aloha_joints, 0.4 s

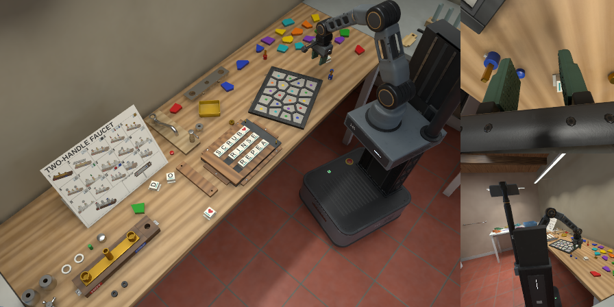R joints 85 28 107 1 44 -92, 99 -441 86, 1 -1 -100, 11 -99 1, 45. Torso joints 516. Base. Camera 1183 682 1419, -26 -51 -82, -88 47 -1
[1.486, 0.493, 1.871, 0.014, 0.771, -1.603, 0.48, 0.516, 0.000, 0.000, 0.000]

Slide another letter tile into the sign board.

[1.684, 0.626, 1.668, 0.008, 0.844, -1.756, 0.48, 0.516, 0.000, 0.000, 0.000]
